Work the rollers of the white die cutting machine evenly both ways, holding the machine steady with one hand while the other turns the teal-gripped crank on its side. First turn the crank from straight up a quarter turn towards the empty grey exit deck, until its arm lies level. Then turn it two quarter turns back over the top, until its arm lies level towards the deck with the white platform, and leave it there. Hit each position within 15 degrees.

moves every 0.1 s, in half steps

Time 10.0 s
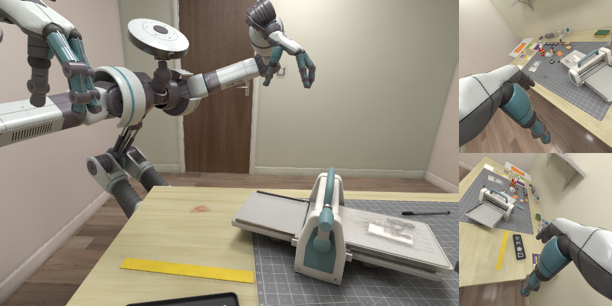C518 R432511352500600500588500453119t521486652i530630654m506630655e332538382 L548504471499600499412500548119t522514652i530370654m506370654e549484592

hold
R506500499t500503501i500497501m500496500 L501500496t500497501i500503501m500504500
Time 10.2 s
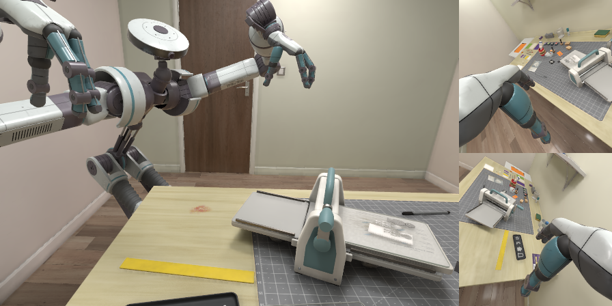C518 R432511352500600500588500453119t521486652i530630654m506630655e332538382 L548504471499600499412500547119t522514652i530370654m506370654e549484592

R515502499t500507501i500493501m500493500 L502502488t500493501i500507501m500507500
R531504496t500510501i500490501m500490500 L503504474498500502500t500490501i500510501m500510500
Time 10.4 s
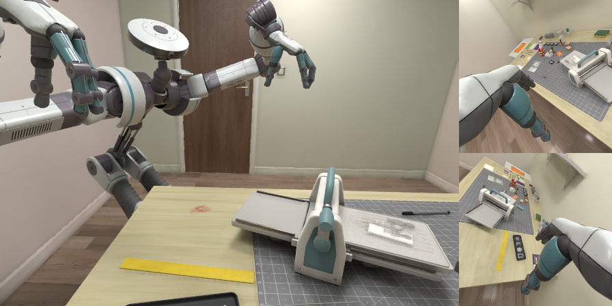C518 R433511352499600500588500453112t521492653i530624655m506625654e333537382 L548504469499600499412500548113t522509653i530376655m506375654e549484591

R548506494500498500500t500511500i500490500m500489500 L506508460496500501500t500489500i500510500m500511500
R571508492t500510500i500490500m500489500 L508510442493498503500t500490500i500510500m500511500
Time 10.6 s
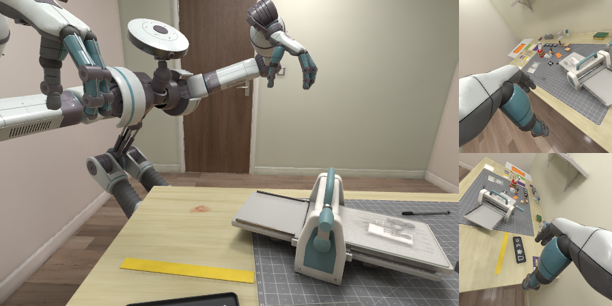C518 R439512351499600500588501453099t521499653i530617655m506618654e333533381 L549505465499600497412500547099t522501653i530383655m506382654e549485588

R590510490500498498500t500510500i500490500m500489500 L511514427491498502500t500490500i500510500m500511500
R600512488500498498500t500511500i500490500m500489500 L511516418489498504500t500489500i500510500m500511500e503510444
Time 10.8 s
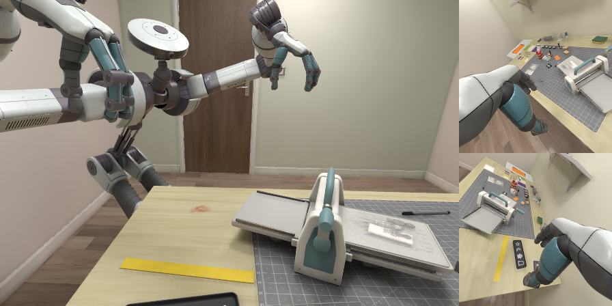C518 R449513350499600500589501454086t521504653i530611655m506611654e334525381 L550506457497600495412500547086t522496653i530389655m506389654e550486583

R607514487t500506500i500491500m500495500 L511518415489500502500t500489500i500511500m500511500e501508445
R609514488498498498500t500505500i500496500m500495500 L511516415489500502500t500488500i500511500m500511500
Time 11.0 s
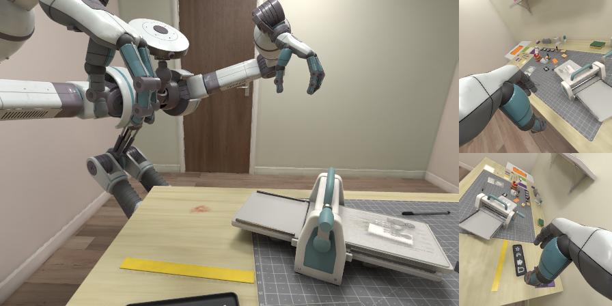C518 R457514349499600501589502454077t521509653i530606655m506607654e336514380 L551508450496600492411500546076t522490653i530394655m506394654e550486577

R609516488t500501500i500501500m500499500 L512518413489498502500t500501500i500499500m500501500
R609516488501496496500t500508500i500497500m500496500 L514520413487498503500t500493500i500504500m500503500
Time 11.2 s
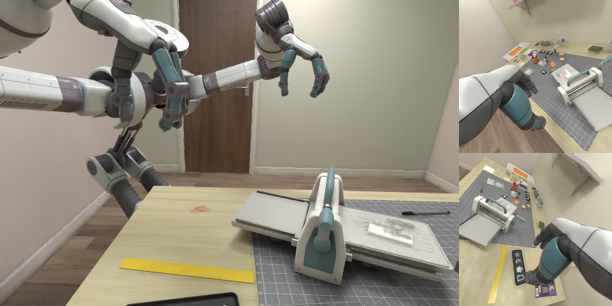C518 R467516348498600500589502455075t522510653i530605655m506606655e341503379 L552509441495599489411501546066t522485653i530399655m506399654e550488570

R609518488t500501500i500499500m500498500 L512522413487498503500t500501500i500502500m500502500e496516438
R609518488499498496500t500505500i500497500m500498500e574422497 L513522415487498501500t500496500m500505500e496516440
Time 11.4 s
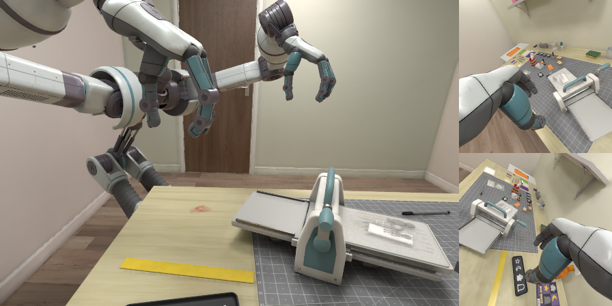C518 R481518347498600501590502456070t522513653i530604655m506604655e347493379 L553512430493598484411501545064t522484653i530400655m506400655e550490563

R608518490499498496500t500499500i500500499e582432497 L511522415489498502500t499500500m500501500e494518440
R609522488t500499500e589444496 L511526415489500502500t500488499i500507499m500503499e492524439
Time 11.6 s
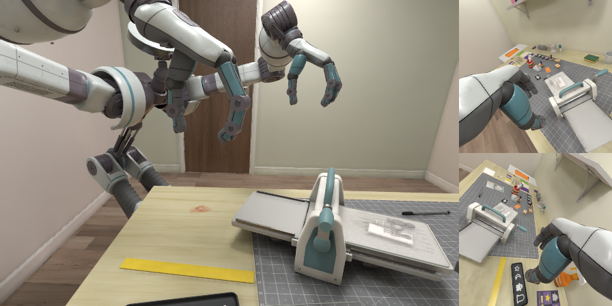C518 R492520346499600501590502457069t522514653i530603654m506604655e356485379 L554514421492598481411502545062t521484653i530401655m506402654e549492557

R611524488501498496500i500501500 L512526413487500503500t500499500i500502500m500502500e491522443
R609526488498496498500 L511532415487498503500t500499500i500501500m500501500
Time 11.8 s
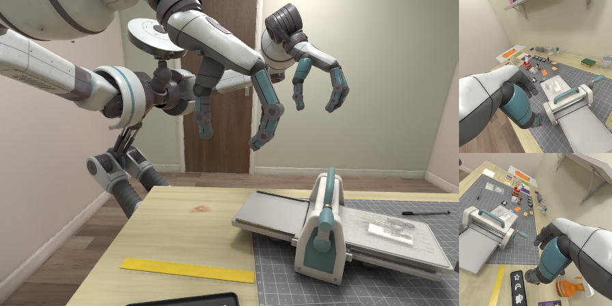C518 R503523345499600502591502458070t521513653i530604654m506604655e366479379 L556517412491597477411502545055t522479653i530404655m506403654e548494550

R606528489498496498500 L511532417487498501500t500502500i500499500m500501500
R604530489 L511536418489498502500
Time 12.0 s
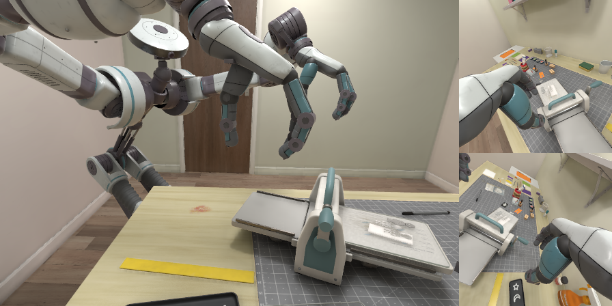C518 R511525344499600501591502459071t521513653i530604655m506604655e376475379 L556519405490596475410502544057t521480653i530404655m506403654e547497544

R604536489501498496500 L513538419489498502500
R600542488 L509546424487498503500e487532452
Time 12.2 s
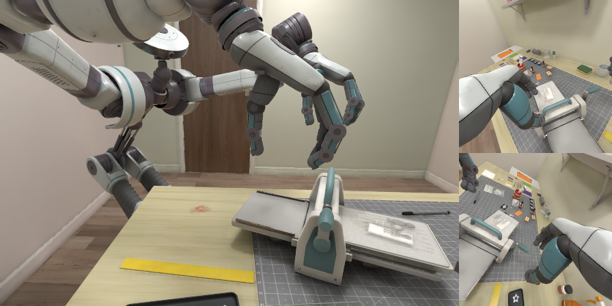C518 R524529343499600502592501460071t521513653i530604655m506604655e387474379 L558524395489595471410503543056t522480653i530404654m506404654e545500538

R596550489498498498500 L508552430487498501500
R579552492498498498500 L509554447489500502500
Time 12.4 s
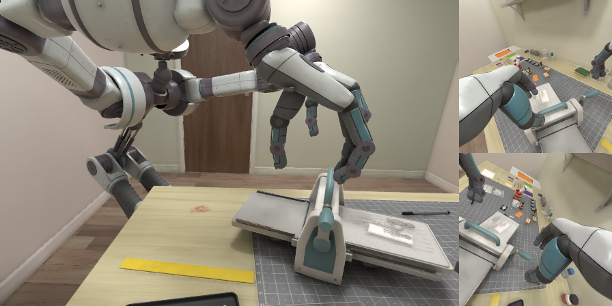C518 R533535342499600502592501461071t521513653i530604655m506604655e397475380 L558530388488594467410503543056t522480653i530404654m506404654e544503533

R558552494 L506550462491500502500
R531544496500498498500 L504540480
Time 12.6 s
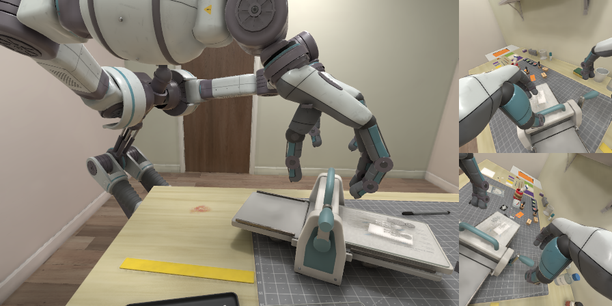C518 R538540341499600502592501461071t521513653i530604655m506604655e403476380 L559535385487593465410503543056t522480653i530404654m506404654e543507530

R515532499 L498528489496498499500
R504516499 L498514498496498499500
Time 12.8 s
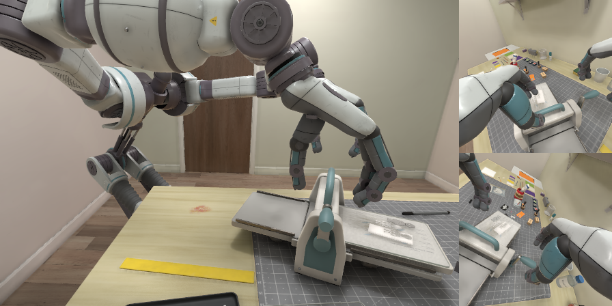C518 R539543341500600502592501462071t521513653i530604655m506604655e405478380 L559537384487592464409504542056t522480653i530404654m506404654e543509530

R500508500498500498500
L502502502
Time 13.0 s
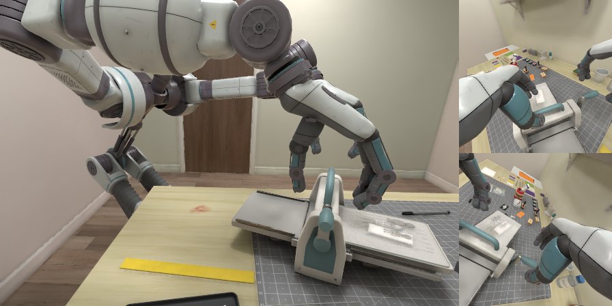C518 R539543341500600502592500462071t521513653i530604655m506604655e405478379 L559537384487592463409504542056t522480653i530404654m506404654e543510530

hold
Rt500501500
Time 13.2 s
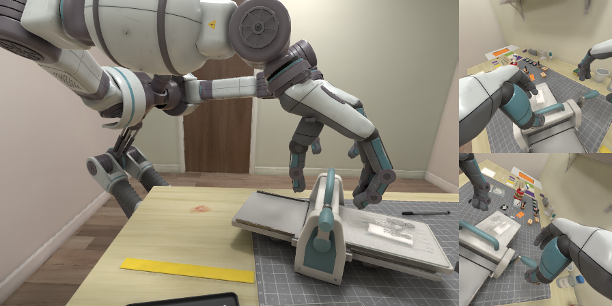C518 R539543341501600501592500462071t521513653i530604655m506604655e405478379 L559537384487592463409504542056t522480653i530404654m506404654e543510530

R500504500t500504500i500496500m500496500 L500504500t500497500i500504500m500503500
R500508502t500507500i500493500m500493500 L500508498t500495500i500505500m500504500
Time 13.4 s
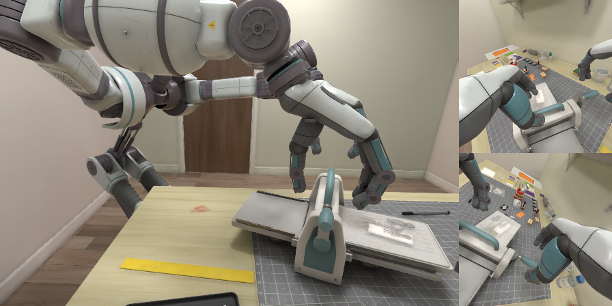C518 R539544341501600501592500462067t522515653i530602655m506602655e405478379 L559538384487592463409504542053t522479653i530406654m506405654e543510530

R500518502t500510500i500490500m500490500 L498518498m500504500e500502500
R500528502t500511500i500489500m500489500 L497528495t500496500i500505500m500504500
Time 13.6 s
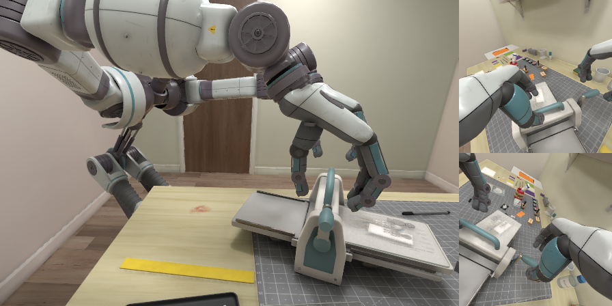C518 R539546341501600502592500462054t522521653i530596655m506595655e405479379 L559540384487592463409504542047t522476653i530409654m506408654e543511530

R500538502t500510500i500489500m500489500 L497536495t500497500i500505500m500504500
R500540502t500509500i500489500m500489500 L497542495t500497500m500504500
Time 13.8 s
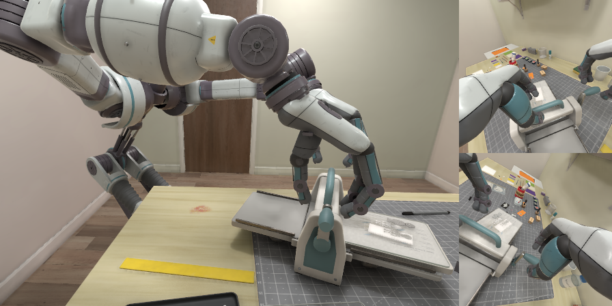C518 R539550341501600501592500462041t522527653i530588655m506588655e405479379 L558544383487592463409504542042t522474653i530412654m506411654e544512530

R500540500t500509500i500489500m500489500 L499540494t500497500i500505500m500504500
R500540500t500510500i500494500m500495500 L499538494t500497500i500504500m500504500
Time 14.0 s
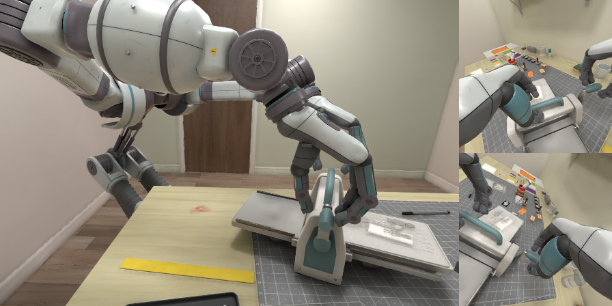C518 R539554341501600501592500462029t522532653i530582655m506582655e405481378 L559548382487592463409504542038t522472653i530415654m506413654e544515530

R500532500500498500500t500503500i500495500m500495500 L497530493t500496500i500505500m500504500
R498524500t500503500i500499500m500499500 L497522495i500505500m500504500e499504496
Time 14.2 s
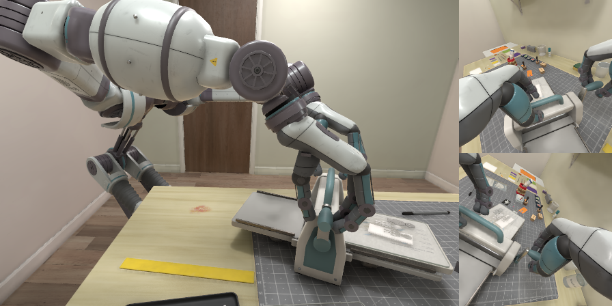C518 R539556341501600501593500462025t522536653i530581655m506581655e405482378 L558550382487592463409504542035t522471653i530417654m506415654e543517529

R498512500t500501499i500497499m500498499 L498512498t499496500i500505500m500504500
Rt501510497i500492498m500496498 Lt499496500i500505500m500504500
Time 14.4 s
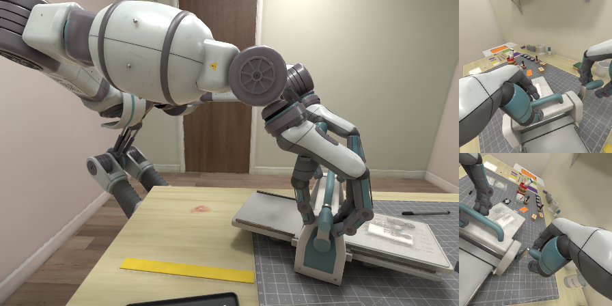C518 R539558341500600501593500463023t522536653i530579655m506580655e405483378 L558552381487592463409504542030t522469653i529420655m506417654e543517529

Rt501518494i500486496m500493497 Lt500496500i500505500m500504500
Rt501519494i500485495m500492497 Lt500496500i500505500m500504500
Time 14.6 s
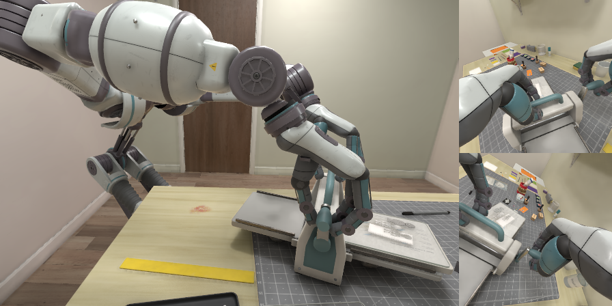C518 R539558341500600502593500463014t522542651i530576654m506577653e405483378 L558552382487592463409504542024t521466653i529424655m506420654e543517529

Rt501514496i500488496m500494498 Lt500496500i500505500m500504500
Ri499490497 Lt500496500i501500500m500504500
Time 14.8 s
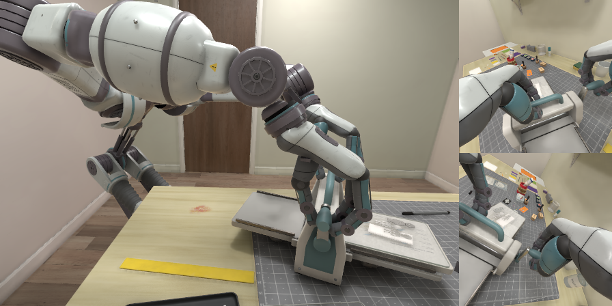C518 R539558341500600502593500463013t522542651i530575654m506577653e405483378 L558552381487592463409504542019t521463653i530425655m506423654e543517529

Rt501512497i499491497m500496499 Lt500496500m500504500
Rt501511497i499492497 Lt500496500m500504500
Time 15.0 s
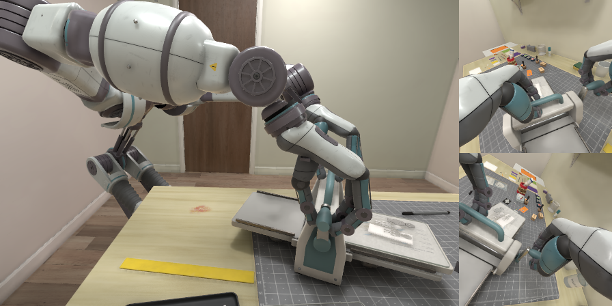C518 R539558341500600501593500463014t522542652i529575654m506577654e405483378 L558552382487592463409504542016t522461653i530424655m506425654e543517529

Rt501508498i500493498m500497499 Lt500496500m500504500
Rt500506498i500495498m500498499 Lt500496500i499500500m500504500
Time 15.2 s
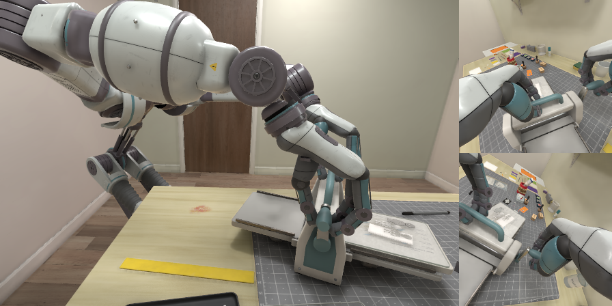C518 R539558341500600501593500463014t522542652i529576654m506577654e405483378 L558552382487592463409504542014t522459653i530424655m506427654e543517529

Rt500504499i500496499 Lt500496500m500504500
Rt500502500i500497499m500499500 Lt500495499i499505499m500501500
Lt501484494i500512496m500504497
Lt503474490i500517494m500508496
